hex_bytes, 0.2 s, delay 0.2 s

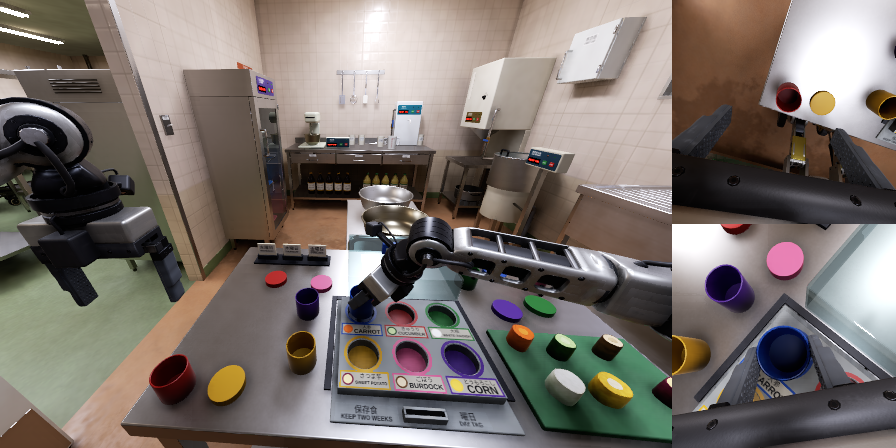R 58 354 363, -40 85 35, 65 0 76, 52. L -288 228 238, 0 100 0, 100 0 7, 110. Base. Camera 430, 0 45 89, 100 0 0

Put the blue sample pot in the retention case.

7DA80283E8008008008F3800800800800800800000800800800
